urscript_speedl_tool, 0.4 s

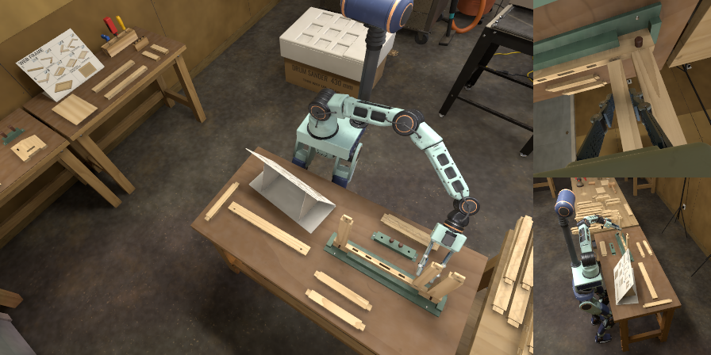R 453 1181 325, -48 58 -66, 82 1 -58, 33. Base. Camera 1353, -9 83 55, 99 11 0

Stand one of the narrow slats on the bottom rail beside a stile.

speedl(in_tool([0.023, 0.000, 0.017, 0.00, 0.00, 0.00]), a=5)
rq_move(255)
set_base([0.000, 0.000, 0.000])
